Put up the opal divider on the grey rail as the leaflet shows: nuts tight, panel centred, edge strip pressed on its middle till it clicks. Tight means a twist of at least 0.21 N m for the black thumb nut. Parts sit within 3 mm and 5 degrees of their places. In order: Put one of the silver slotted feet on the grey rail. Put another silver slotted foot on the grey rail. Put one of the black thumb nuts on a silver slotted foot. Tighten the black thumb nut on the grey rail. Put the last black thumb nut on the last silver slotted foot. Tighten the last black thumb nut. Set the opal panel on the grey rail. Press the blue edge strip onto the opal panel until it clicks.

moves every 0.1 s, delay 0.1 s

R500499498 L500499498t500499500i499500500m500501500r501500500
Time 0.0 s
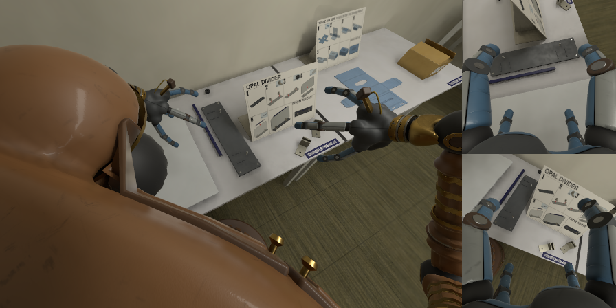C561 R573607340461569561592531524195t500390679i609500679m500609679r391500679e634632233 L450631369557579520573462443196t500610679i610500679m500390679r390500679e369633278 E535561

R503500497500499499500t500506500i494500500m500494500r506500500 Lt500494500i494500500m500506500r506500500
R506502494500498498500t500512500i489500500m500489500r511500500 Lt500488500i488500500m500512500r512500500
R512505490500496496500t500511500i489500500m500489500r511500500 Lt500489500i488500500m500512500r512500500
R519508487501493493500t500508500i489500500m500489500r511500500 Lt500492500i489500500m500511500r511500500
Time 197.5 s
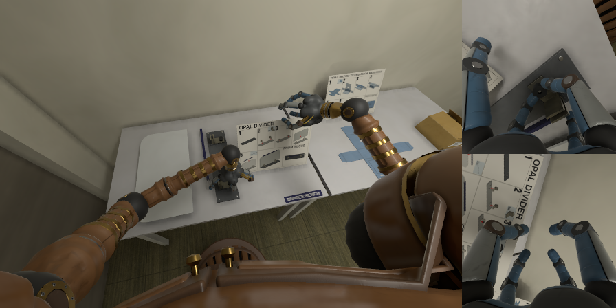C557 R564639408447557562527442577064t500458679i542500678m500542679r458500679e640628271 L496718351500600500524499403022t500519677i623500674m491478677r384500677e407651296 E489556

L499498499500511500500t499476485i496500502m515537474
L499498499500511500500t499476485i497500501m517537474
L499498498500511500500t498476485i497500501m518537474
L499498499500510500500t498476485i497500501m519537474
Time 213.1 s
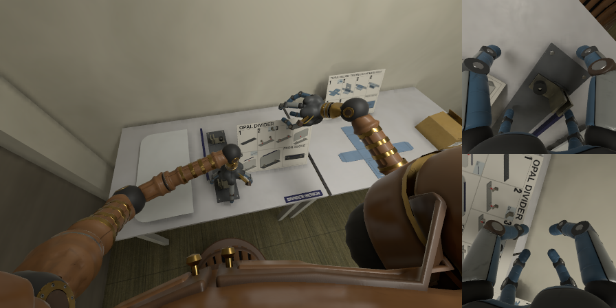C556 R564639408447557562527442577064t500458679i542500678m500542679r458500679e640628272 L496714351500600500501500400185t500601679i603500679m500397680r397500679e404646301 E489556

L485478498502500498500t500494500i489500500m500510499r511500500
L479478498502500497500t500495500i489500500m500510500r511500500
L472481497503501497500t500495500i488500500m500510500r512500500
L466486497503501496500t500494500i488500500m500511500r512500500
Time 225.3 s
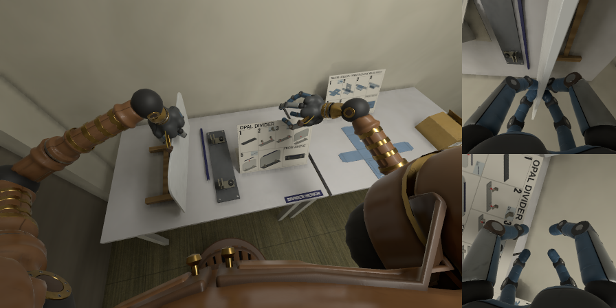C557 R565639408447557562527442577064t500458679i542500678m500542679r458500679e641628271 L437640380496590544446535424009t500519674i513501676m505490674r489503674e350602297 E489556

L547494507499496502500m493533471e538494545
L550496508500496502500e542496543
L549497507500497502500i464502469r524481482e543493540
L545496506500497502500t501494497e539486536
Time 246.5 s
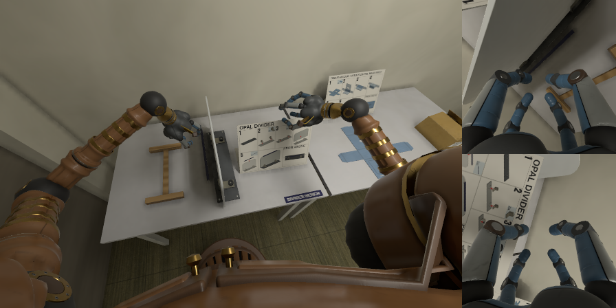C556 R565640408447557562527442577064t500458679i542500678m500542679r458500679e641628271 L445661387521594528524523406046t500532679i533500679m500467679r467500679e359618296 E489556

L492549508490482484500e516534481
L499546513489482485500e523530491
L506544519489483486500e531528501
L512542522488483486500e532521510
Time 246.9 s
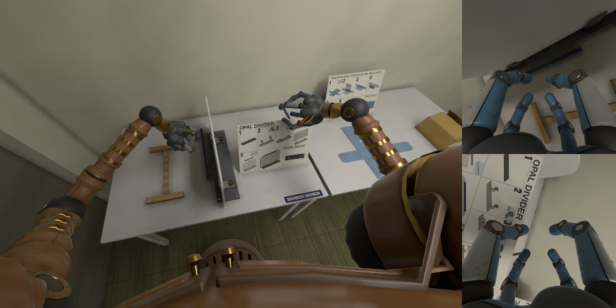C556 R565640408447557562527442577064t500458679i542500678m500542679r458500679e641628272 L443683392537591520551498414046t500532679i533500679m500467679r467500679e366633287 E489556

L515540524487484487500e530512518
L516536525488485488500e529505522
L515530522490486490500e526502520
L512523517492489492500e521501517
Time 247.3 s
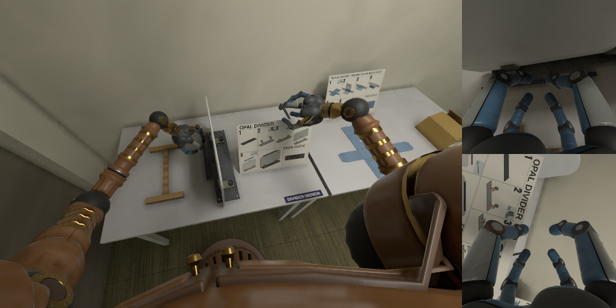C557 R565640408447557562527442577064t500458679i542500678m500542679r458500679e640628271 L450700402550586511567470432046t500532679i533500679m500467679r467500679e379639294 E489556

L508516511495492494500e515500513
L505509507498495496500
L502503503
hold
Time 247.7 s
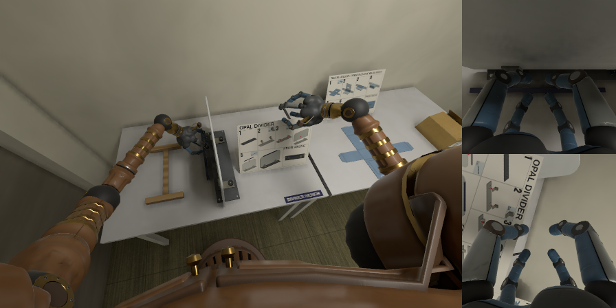C557 R565640408447557562527442577064t500458679i542500678m500542679r458500679e640628271 L454707407556582510570459442046t500532679i533500679m500467679r467500679e386640299 E489556

hold
hold
L500499499500500500500
hold
L500500499
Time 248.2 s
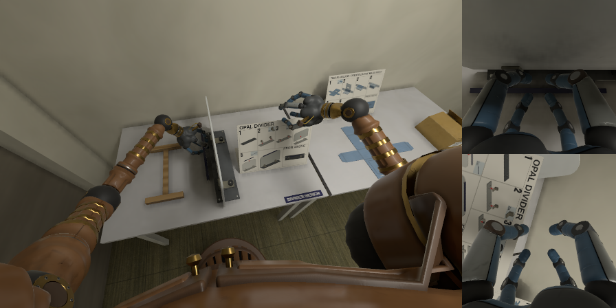C557 R565640408447557562527442577064t500458679i542500678m500542679r458500679e640628271 L454707407556582511570459442046t500532679i533500679m500467679r467500679e386640299 E489556

L502505500
L504511500
L507516500
L507519500
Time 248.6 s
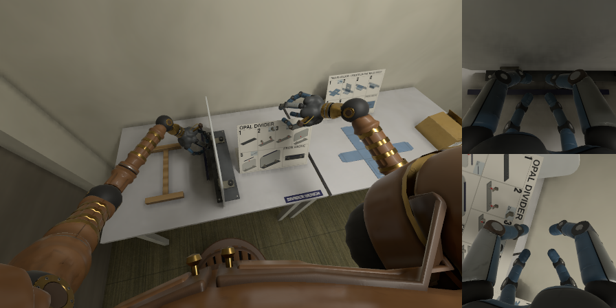C557 R565640408447557562527442577064t500458679i542500678m500542679r458500679e640628271 L455710407556582511570459442046t500532679i533500679m500467679r467500679e388640300 E489556

L504516500
L501511499
L499507498
L500507498
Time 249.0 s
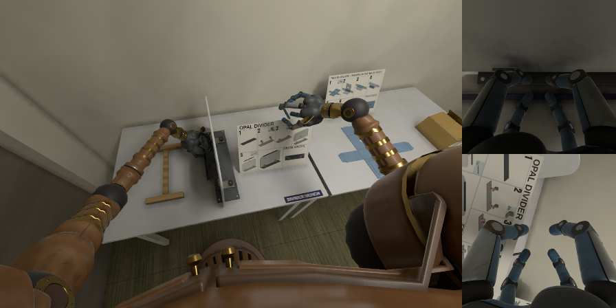C557 R565640408447557562527442577064t500458679i542500678m500542679r458500679e640628271 L457716408556582511570459442044t500532679i533500679m501469678r469502678e391641301 E489556

Lm498496502r496497501
Lm497495503r495496502
Lm496494503r494495502
Lm496493504r493494503
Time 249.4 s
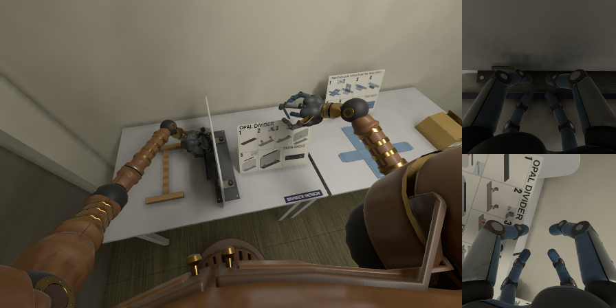C556 R565640408447557562527442577064t500458679i542500678m500542679r458500679e640628272 L457717409556582511571460442041t500532679i533500679m503471677r471504677e391641301 E489556

Lm495492504r493493503
L499505497m495491504r492492503
L495505496m495490504
L488505495m494489504r491491503
L482505495r490491504e493499497
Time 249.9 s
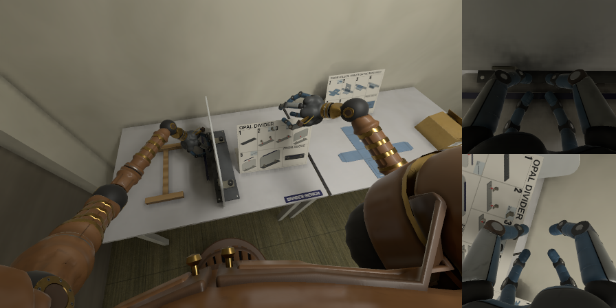C556 R564640408447557562527442577064t500458679i542500678m500542679r458500679e640628272 L456717408556582511571460442042t500532679i533500679m502471677r471503677e391641301 E489556

L481503494m493488505r489491504e492498497
L482499494m493487505r488491505
L486487495m493487504r488492504
L492477497r489494504
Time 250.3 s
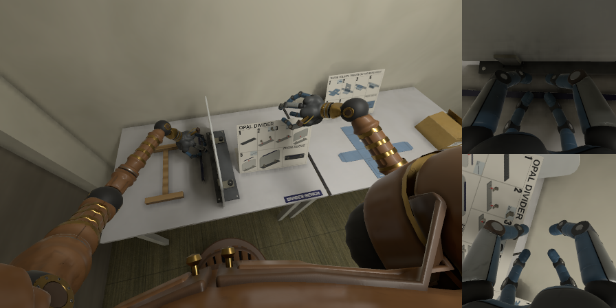C556 R564640408447557562527442577064t500458679i542500678m500542679r458500679e640628272 L449715407556582511570460442046t500532679i533500679m499467680r467497679e386641297 E489556

L497474498m499497500r497501501
L500478498m504506498r505506498
L500487498m505508498r507506498
Lr506504498
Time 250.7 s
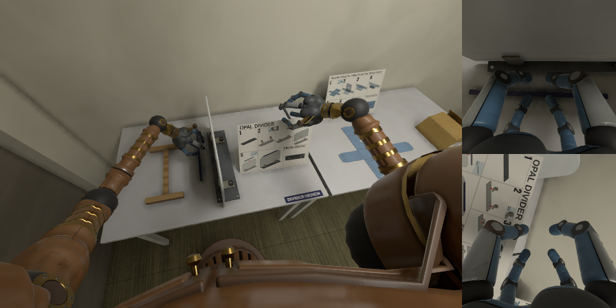C557 R565640408447557562527442577064t500458679i542500678m500542679r458500679e641628271 L448706406556582511571460442051t500532679i533500679m498462680r463497680e384640296 E489556

Lm501504499
Lm500502499
hold
hold
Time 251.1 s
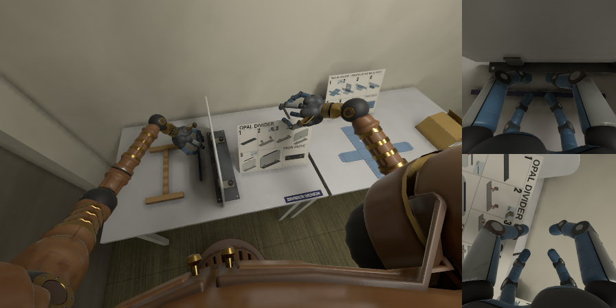C557 R565640408447557562527442577064t500458679i542500678m500542679r458500679e641628271 L448706406556582511570459442046t500532679i533500679m500467679r467500679e384640297 E489556

L499499499501502501500
L499499499503505503500
L499500499505509505500
L499500498506513507500e497489511
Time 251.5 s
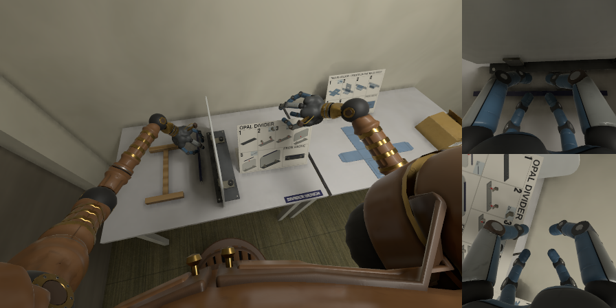C557 R565640408447557562527442577064t500458679i542500678m500542679r458500679e640628271 L448706406554583510568463437045t500532679i533500679m500468679r467500679e383639297 E489556

L499499498508517509500
L499499499509521511500
L499500498509524512500
L499499498509525512500
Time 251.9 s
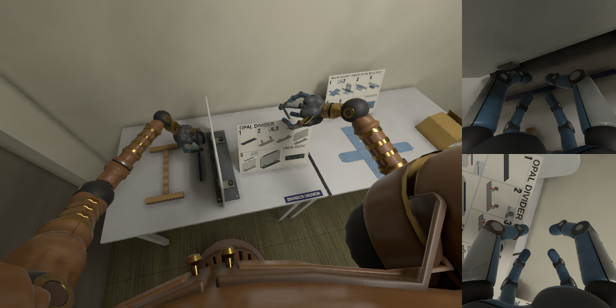C557 R565640408447557562527442577064t500458679i542500678m500542679r458500679e641628271 L447706406544590507551482416045t500532679i533500679m500468679r467500679e382635301 E489556

L498499498508525512500e499483517
L499500498507526512500
L499500499506527512500
L499500498505527511500
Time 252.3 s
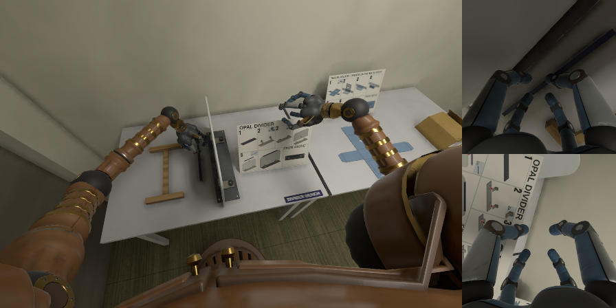C557 R565640408447557562527442577064t500458679i542500678m500542679r458500679e641628271 L446707405527596503510501401045t500532679i533500679m500468679r467500679e382627309 E489556

L499499499504526511500e505482519
L498499499504526511500
L498499498502526511500
L499500497501525510500
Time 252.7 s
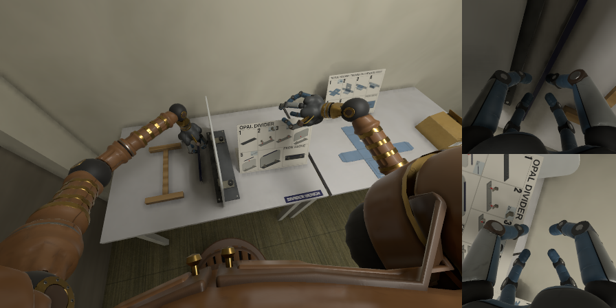C557 R565639408447557562527442577064t500458679i542500678m500542679r458500679e641628271 L445707405511599501469504405045t500532679i533500679m500468679r467500679e383620316 E489556

L499500499501521508500e509485515
L499500499500517507500
L499499499500512505500
L500500498500507503500
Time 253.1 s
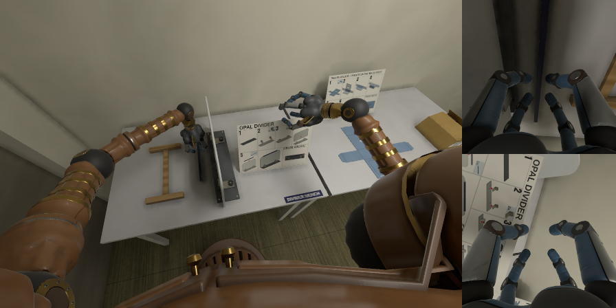C557 R564640408447557562527442577064t500458679i542500678m500542679r458500679e640628271 L445707405501600500444500417045t500532679i533500679m500468679r467500679e386616320 E489556

L499499498500503501500
hold
L499499499500500500500
hold
hold
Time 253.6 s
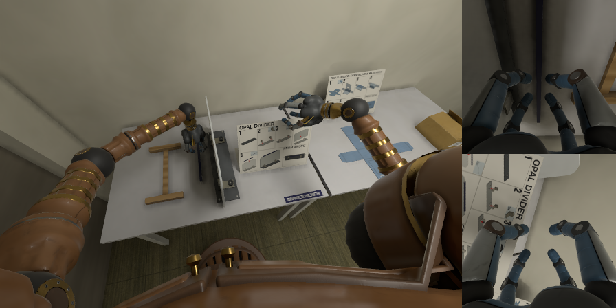C557 R564640408447557562527442577064t500458679i542500678m500542679r458500679e640628271 L445707405500600500442499419045t500532679i533500679m500468679r467500679e386615321 E489556

hold
L499505499
L499513499
L500521499
L500525499
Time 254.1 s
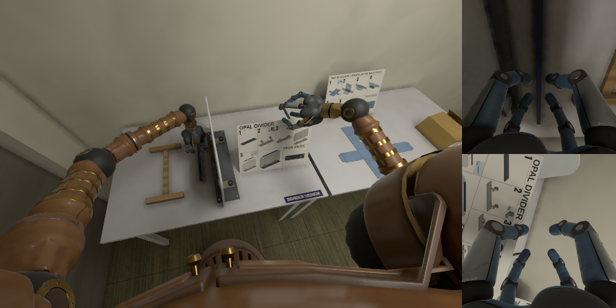C557 R565640408447557562527442577064t500458679i542500678m500542679r458500679e640628271 L445710405500600499442499418045t500532679i533500679m500468679r467500679e387616321 E489556

L500524499
L499518499501500500500
L499511499e505502501
L499506498
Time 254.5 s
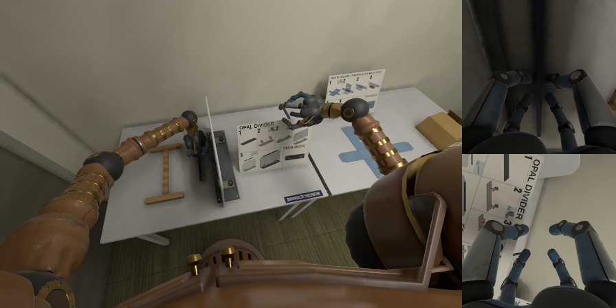C557 R564640408447557562527442577064t500458679i542500678m500542679r458500679e640628271 L445720405500600499442499419045t500532679i533500679m500468679r467500679e392620320 E489556

L499502499
hold
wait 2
Lt500495500i494500500m500506500r506500500
Lt500489500i488500500m500511500r512500500
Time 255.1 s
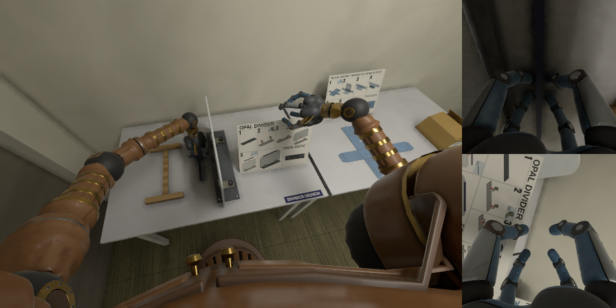C557 R564640408447557562527442577064t500458679i542500678m500542679r458500679e640628271 L445722405500600500442500419045t500532679i533500679m500468679r467500679e392620320 E489556

Lt500496499i494500498m500506498r506500498
Lt500488494i481500491m500518491r519500491
Lt500496500i496500500m500504500r504500500
Lt500493498i490500496m500510496r510500496
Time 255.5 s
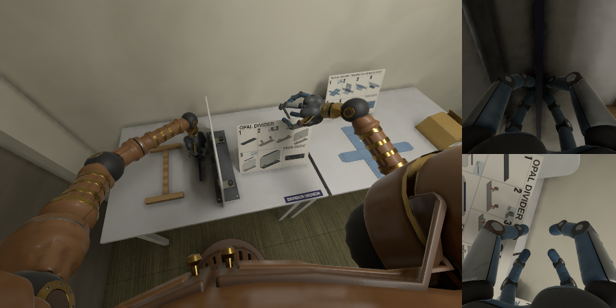C557 R564640408447557562527442577064t500458679i542500678m500542679r458500679e640628271 L445722405500600500442500419023t500522677i520499676m501479676r479501676e392620320 E489556

Lt500484491i477501486m499523486r523499485
Lt500477484i467502476m499533476r533499475
Lt500480487i471503480m497528481r529497480
Lt500481487i473507481m495526482r526493482
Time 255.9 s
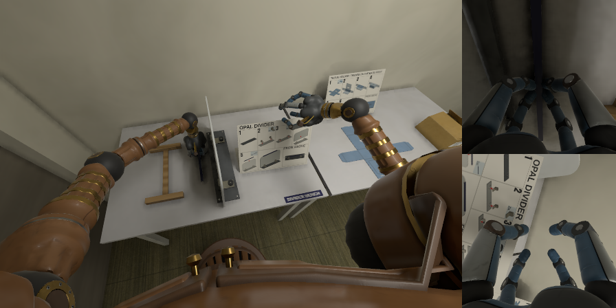C557 R564640408447557562527442577064t500458679i542500678m500542679r458500679e640628271 L445722405500600500442500419015t500519676i516495674m504484674r484504674e392620320 E489556

Li474510481m495526482r523489485
Lt500481488i473511481r523488484
Li473512481m495527481r524487484
Li473513481r524486484
Li473514481m494527481r524485484
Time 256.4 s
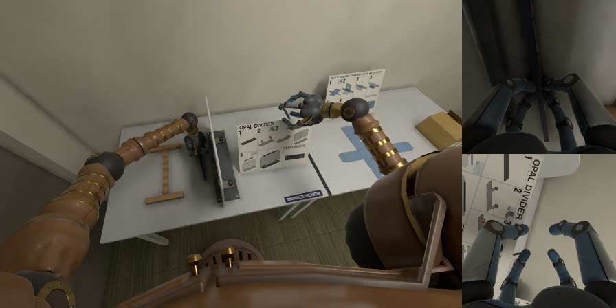C557 R564639408447557562527442577064t500458679i542500678m500542679r458500679e640628271 L445722405500600500442500419014t500518675i515494674m503484674r486507673e392620320 E489556

hold
Li473515480r524483483
L499496498
L499491498i473517480m493527481r524481483
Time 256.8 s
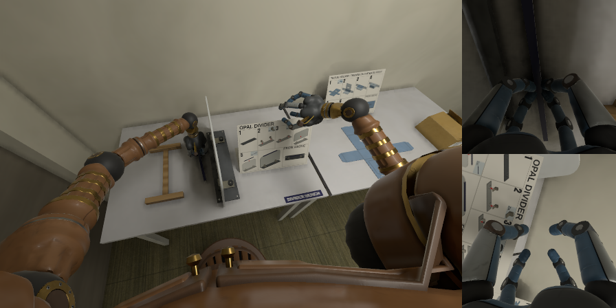C557 R564640408447557562527442577064t500458679i542500678m500542679r458500679e640628271 L445722405500600500442500419014t500518675i515494674m503484674r486506673e392620320 E489556

L500483499
L500474499t501481487i473519480r524480483
L500464498500501499500
L501455497t501481487i473520479m492527481r524479482e486482504
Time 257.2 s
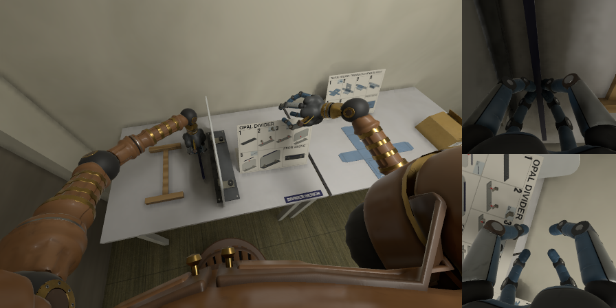C557 R564640408447557562527442577064t500458679i542500678m500542679r458500679e640628271 L445713405500600500442500419014t500518675i515495674m503484674r486506674e389619320 E489556

L503449496501501500500e487478507
L503446496t501481487i472522479m491527481r524477482e489479506
L503445496500501500500e491478507
L503446496500502500500t501480487i472523478m490527480r524476482e492477508
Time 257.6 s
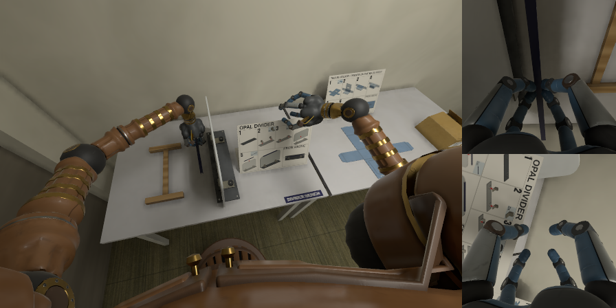C557 R565640408447557562527442577064t500458679i542500678m500542679r458500679e640628271 L446691404500600502441502420014t500518675i516495674m503484674r486505674e382611321 E489556

L503445497500502500500e494477508
L504445496e496476509
L504445496500501500500e496474509
L504445496500502500500e497474509
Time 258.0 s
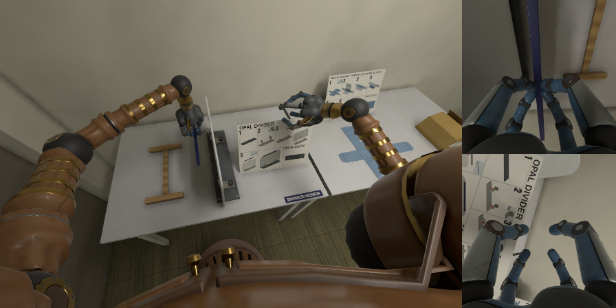C557 R565640408447557562527442577064t500458679i542500678m500542679r458500679e640628271 L448665403500600504439503421014t500518675i516495674m503484674r486505674e376598324 E489556

L505446495500502500500t501480487m488528480e500476509
L509450493500502500500t501480487e502477509
L515457489t501480487e505481509
L521466485500501500500t501480487e508486509
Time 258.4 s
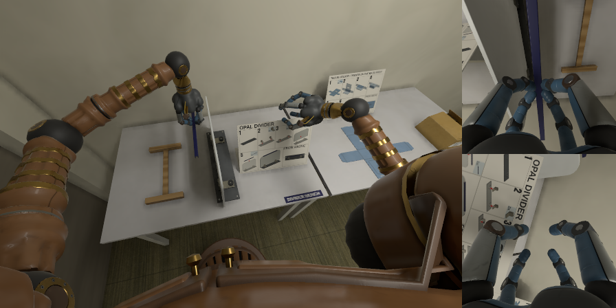C557 R565640408447557562527442577064t500458679i542500678m500542679r458500679e641628271 L453643400500600505437504423014t500518675i516495674m503484674r485505674e376588327 E489556

L528478481501502500500t501480487m487528480e510490509
L533488477t502480487e514498509
L533496476500501500500t502480487r525477481e515503508
L529501479500501500500t502480486
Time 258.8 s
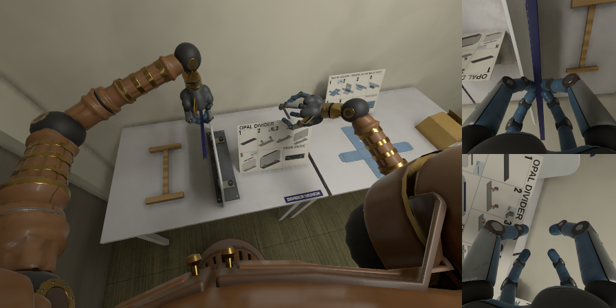C557 R565640408447557562527442577064t500458679i542500678m500542679r458500679e640628271 L465637392500600506435504424014t500518675i516495674m503484674r485505674e379586330 E489556

L522503484500501500500t502480486m486528479
L515502489t502480486e507495505
L508500493t502480486e503491504
Lt502480487
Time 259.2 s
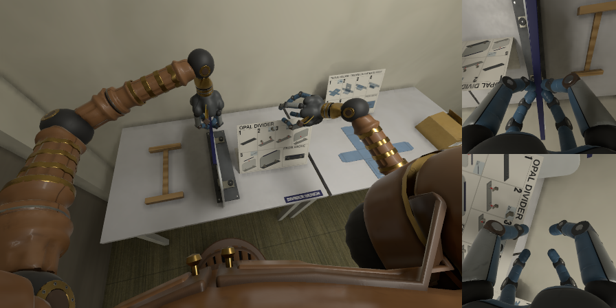C557 R564640408447557562527442577064t500458679i542500678m500542679r458500679e640628271 L474638386499600507434504425014t500518675i516495674m503484674r485505674e383586332 E489556

Lt502480487
Lt502480487m485528479
Lt502480487
Lt502480486
Lt502480486
Lt502480486m484528479
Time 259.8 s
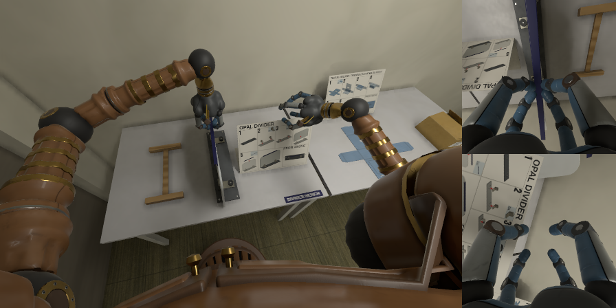C557 R564640408447557562527442577064t500458679i542500678m500542679r458500679e640628271 L474638386500600506434504425014t500518675i516495674m503484674r485505674e383585332 E489556

Lt502480486
Lt502480486
L499501500499499500500t502480486
L498503502498498500500t502480486
L498505503497498499500t502480486i473523478m484528478
L498505503498498499500t502480486m483528478
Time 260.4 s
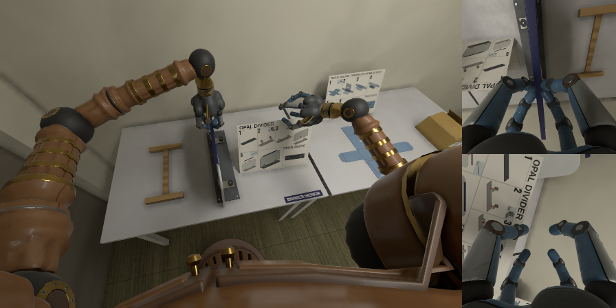C557 R564640408447557562527442577064t500458679i542500678m500542679r458500679e640628271 L474639387500600504436503423014t500518675i516495674m503484674r485505674e384586333 E489556

L498504502498498500500t503480486r525477480
L499502500t503480486
Lt503480486
Lt503480486
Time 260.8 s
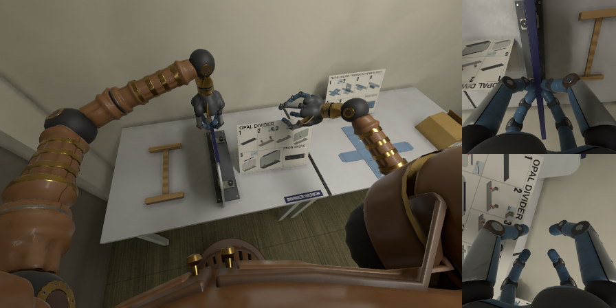C557 R564640408447557562527442577064t500458679i542500678m500542679r458500679e640628271 L474641388500600501437501422014t500518675i515495674m502484674r485505674e385586333 E489556

Lt503480486m482528478
Lt503480486
Lt503480486i473523479
Lt503480486
Lt503480486
Lt503480486r526477480
Lt503480486
Lt503480486m481529478
L499500499t503480486
Lt503480486
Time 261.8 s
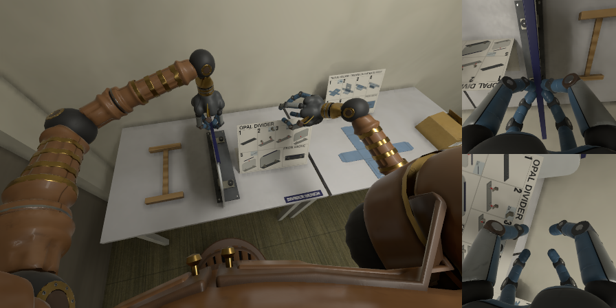C557 R564640408447557562527442577064t500458679i542500678m500542679r458500679e640628271 L474641388500600501437501422014t500518675i515495674m502484674r485505674e385586333 E489556

Lt503480486
L499500498t503480486
L499502498501501500500t503480486m481529477
L499503498t503480486
L499503499t503480486
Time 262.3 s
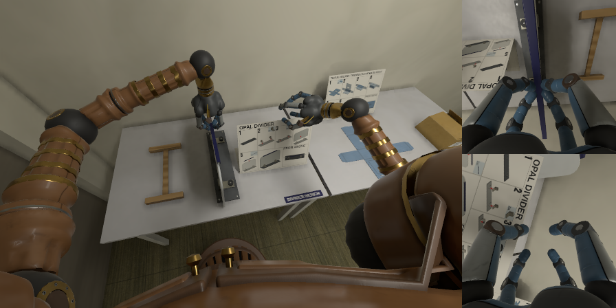C557 R564640408447557562527442577064t500458679i542500678m500542679r458500679e640628271 L474642388500600502437501423015t500518675i515495674m502484675r485505674e385587333 E489556

L499503499t503480486
L499503499t503480486
L499505498t503480486
L499506498t503480486
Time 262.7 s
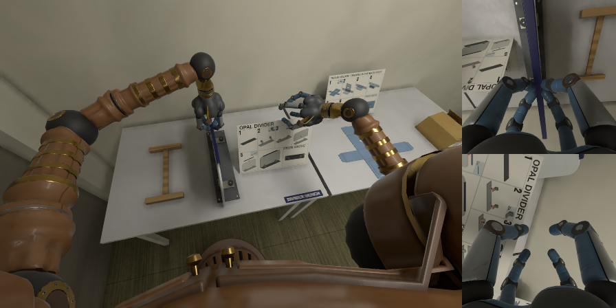C557 R564640408447557562527442577064t500458679i542500678m500542679r458500679e640628271 L474643388500600502437502423014t500518675i515495674m502484674r485505674e385588333 E489556

L499507499t503480486
Lt503480486
Lt500482488i473505480m498528480r527495480
hold
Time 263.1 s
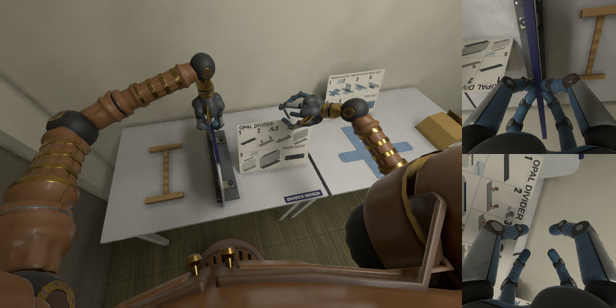C556 R564640408447557562527442577064t500458679i542500678m500542679r458500679e640628272 L474644389500600502437502423014t500517675i515495674m502484674r485505674e385588333 E489556

hold
Li473507482r524492484
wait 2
L499504498
L499502498i473508481m496528481
L499499498
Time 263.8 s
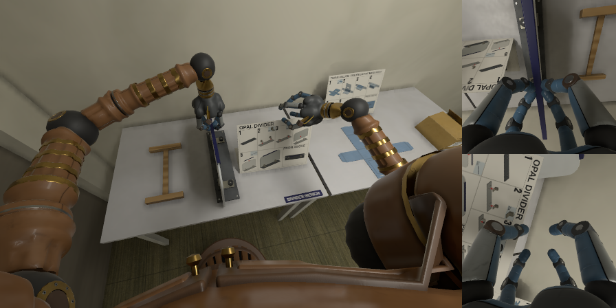C556 R564640408447557562527442577064t500458679i542500678m500542679r458500679e640628272 L474644389500600502436502423014t500517674i515493674m503484674r487507673e385588333 E489556

L499495498
L499494498t500482488i473509481m495528480r523491483
L500493498
L500495498m497527480r524489483
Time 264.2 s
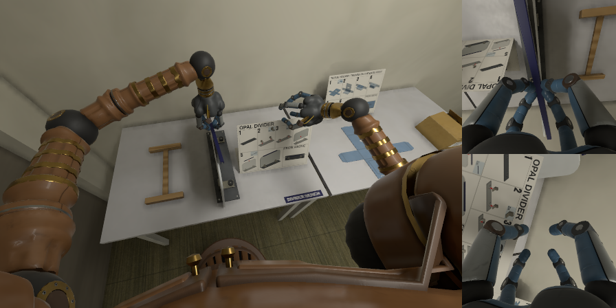C557 R564640408447557562527442577064t500458679i542500678m500542679r458500679e640628271 L474642388500600502437501423013t500517674i514493673m502484674r487508673e385587333 E489556

L499497498
hold
Li474511481r524488483
hold
L499499498500501500500
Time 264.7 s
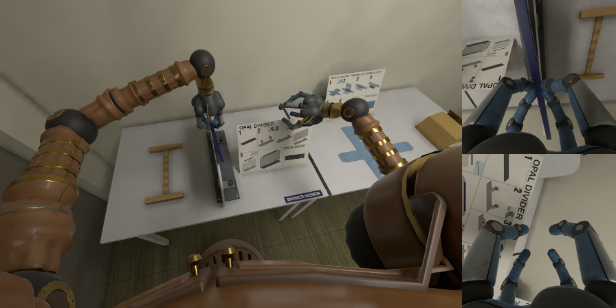C557 R564640408447557562527442577064t500458679i542500678m500542679r458500679e640628271 L474641388500600502437501423013t500517674i515493673m502484674r487508673e385587333 E489556

hold
Lr524487483
L499499499
hold
Li474512481r524486483
L499499498500502499500
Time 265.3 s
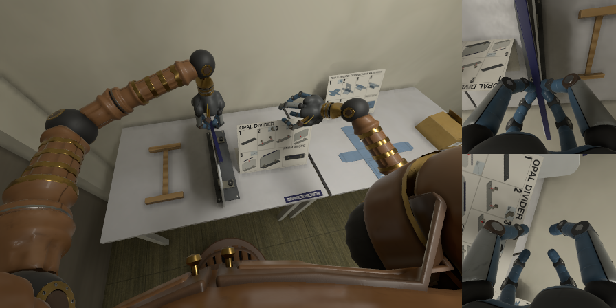C557 R564640408447557562527442577064t500458679i542500678m500542679r458500679e640628271 L474641388500600502436501423013t500517674i515493673m502484674r487508673e385587333 E489556

L499499499500503499500
L499500499500504500500
L500500499500504500500i473513481r524485483e502496502
hold
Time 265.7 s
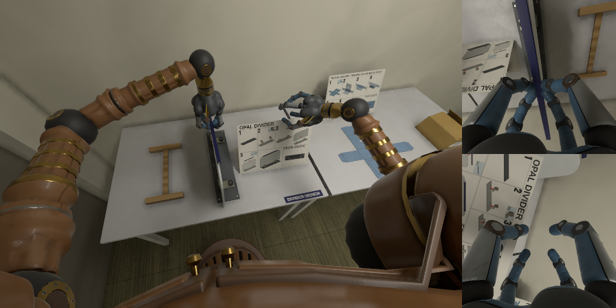C557 R564640408447557562527442577064t500458679i542500678m500542679r458500679e640628271 L474641388500600502432501426013t500517674i515493674m502484674r487507673e385587333 E489556

L499499499500501500500
hold
Lt501481488i473514480r524484483
hold
